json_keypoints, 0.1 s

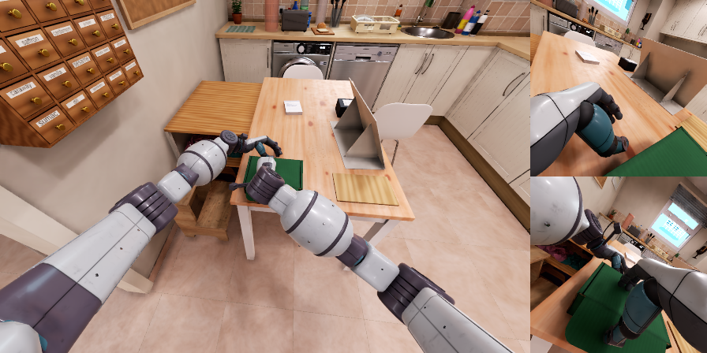R 720 41 830, 29 -1 -96, 95 -5 29, 99, tips 19 -1 153, 30 118 155, 6 118 154. L 916 3 781, -24 -77 -59, -96 30 0, 40, tips 21 -28 153, 30 -88 154, 6 -89 154. Base. Head 4 48. Camera 200 5 1425, 67 5 -74, 7 -100 0
{"right": {"points": [685.2, 43.1, 944.9, 663.8, 44.5, 812.8, 777.0, 38.2, 847.6], "thumb": [19.3, -0.9, 153.0], "index": [29.7, 118.0, 154.8], "middle": [6.0, 118.2, 154.3]}, "left": {"points": [945.0, 95.3, 851.8, 887.8, 11.7, 780.9, 945.1, -6.0, 780.9], "thumb": [21.3, -27.8, 153.2], "index": [29.7, -87.7, 154.2], "middle": [6.2, -88.7, 154.5]}, "base": [0.0, 0.0, 0.000], "head": [0.071, 0.837]}

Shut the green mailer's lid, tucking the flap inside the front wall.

{"right": {"points": [679.4, 43.0, 932.8, 671.3, 44.1, 799.7, 778.8, 38.1, 844.1], "thumb": [20.8, 0.5, 153.7], "index": [29.7, 117.8, 154.5]}, "left": {"points": [943.0, 97.7, 850.5, 886.6, 13.6, 779.6, 943.8, -3.6, 779.6], "thumb": [21.1, -28.3, 153.2], "index": [29.7, -87.9, 154.3], "middle": [6.2, -88.8, 154.4]}, "head": [0.073, 0.836]}
